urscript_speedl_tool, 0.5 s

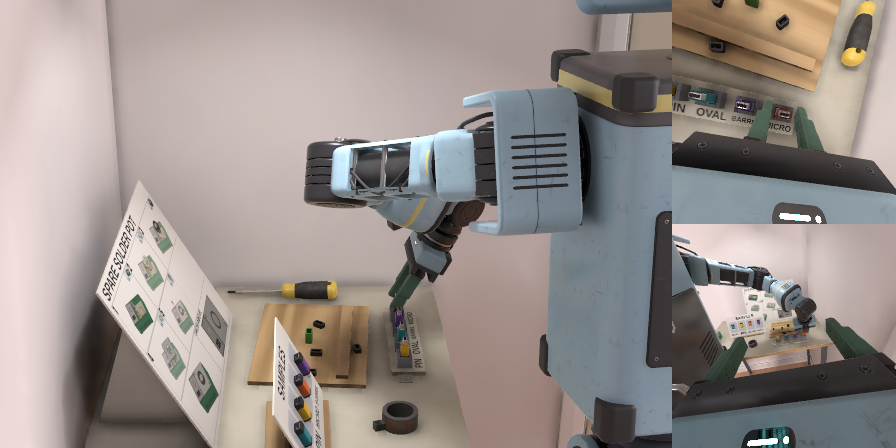R 549 604 1672, -99 10 3, 2 -7 100, 110. L 113 904 1759, -47 88 -1, -4 -1 100, 32. Base. Camera 955, 0 40 92, 100 -1 0

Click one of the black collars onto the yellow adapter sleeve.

speedl(in_tool([0.000, 0.000, 0.000, 0.00, 0.00, 0.00]), a=5) # right
rq_move(0) # right
speedl(in_tool([0.096, -0.075, -0.046, -0.01, -0.09, 0.03]), a=5) # left
rq_move(188) # left
set_base([0.000, 0.000, 0.000])
